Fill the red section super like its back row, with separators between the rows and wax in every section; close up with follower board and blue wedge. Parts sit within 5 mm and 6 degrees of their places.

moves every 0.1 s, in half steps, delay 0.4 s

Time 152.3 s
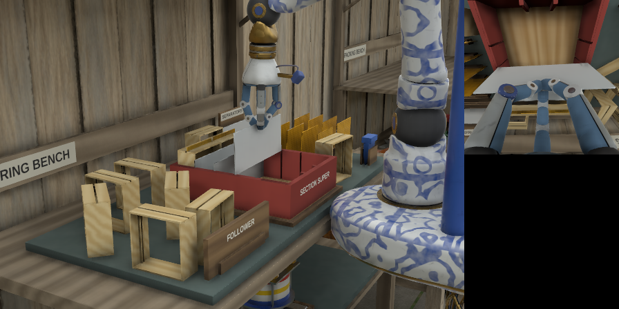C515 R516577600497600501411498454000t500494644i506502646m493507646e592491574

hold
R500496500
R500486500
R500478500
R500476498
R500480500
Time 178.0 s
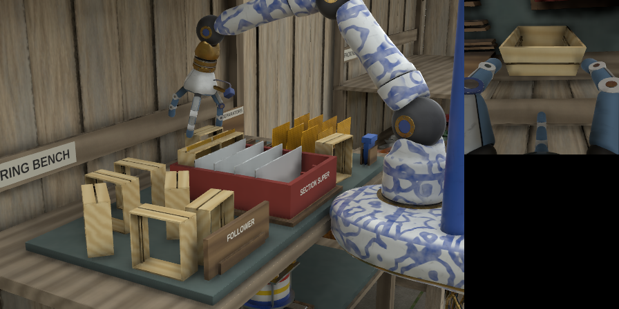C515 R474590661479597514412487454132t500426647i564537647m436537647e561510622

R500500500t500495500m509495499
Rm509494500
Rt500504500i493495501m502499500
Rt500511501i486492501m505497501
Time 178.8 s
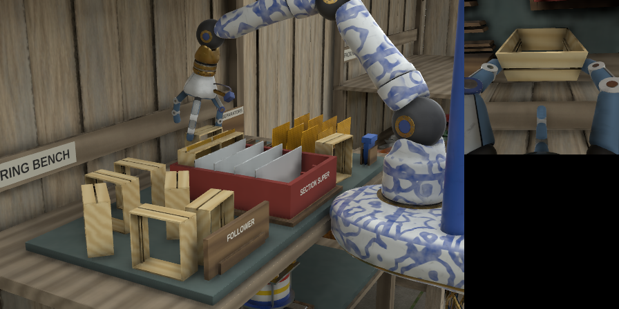C515 R474592661479597514412487454115t500429647i561535647m453527647e561510623

hold
hold
Ri491484501
R500486500
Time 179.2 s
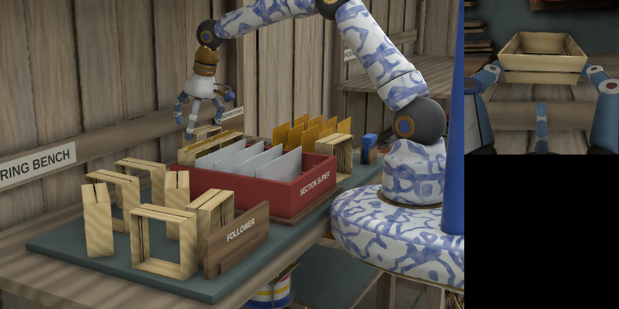C515 R474592661479597514412487454104t500432647i555537647m460523647e561510623

R500462500
R502442500
R506430499
R509434494505500505500
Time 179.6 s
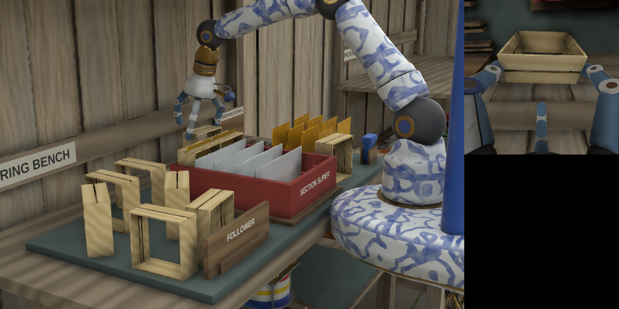C515 R474592661479597514412487454105t500432647i556536647m461522647e561510623

R516448489511500514500
R525456483515500524500
R531458480518498529500
R532460478515498528500t499511501i491484501
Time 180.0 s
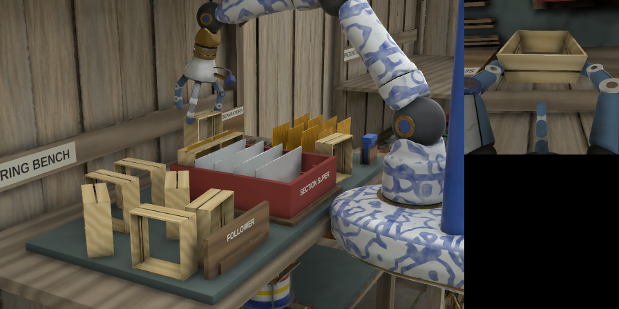C515 R475582661479597514412487454105t500432647i557536646m461522647e563508621

R530464476512500520500
R532462466506500511500
R541450448
R552444431500498500500
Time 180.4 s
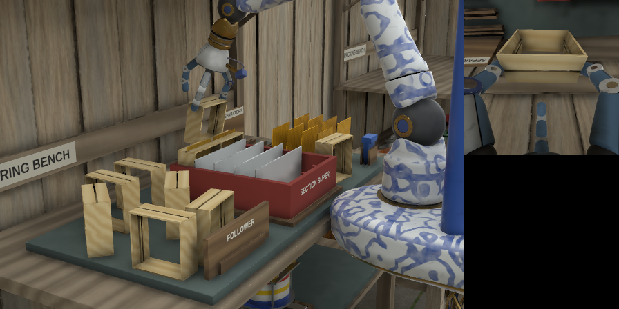C515 R479572658464590523415479452105t500432647i557536646m461522647e575498611

R559450422
R556466418496498491500
R552486417490496479500
R543502423485496474500
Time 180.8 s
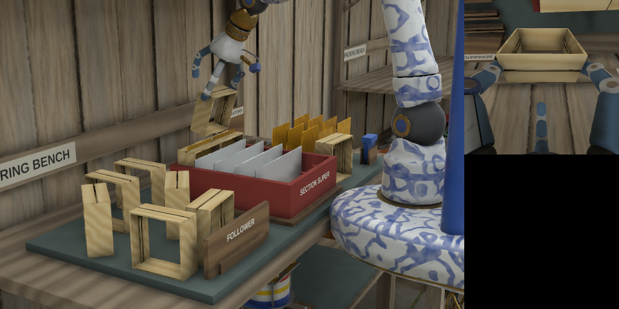C515 R487561649455585529418473450105t500431646i558534646m461522647e586492598

R535512435483498475500
R524526455486500480500
R510542480
R503540495497500494500
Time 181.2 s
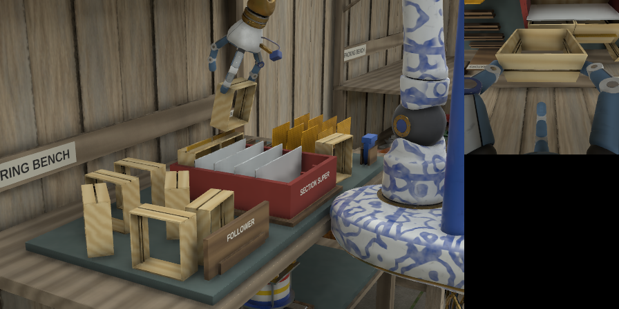C515 R499556632461589525417478449105t500431646i558534646m461522647e596490583

R500522500
hold
hold
hold
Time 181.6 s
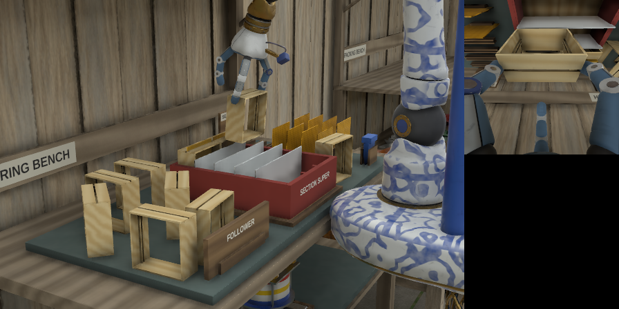C515 R504562624471594518415483451105t500431646i558534646m461522647e596490582

R498500500502500502500
R494500499505500505500
R491500498508500509500
R495504497
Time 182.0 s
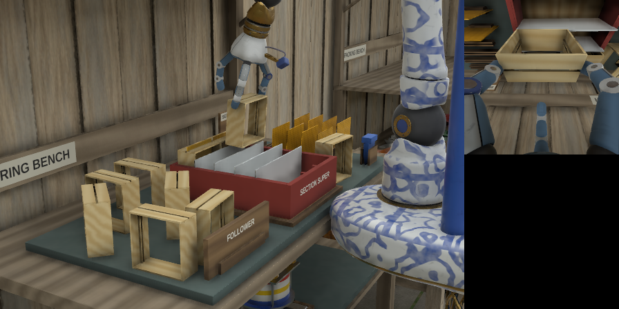C515 R503564624472594518414484451105t500431646i558534646m461522647e595490583

R500510498503502504500
R502510498
R506506497500500500500
R507506497
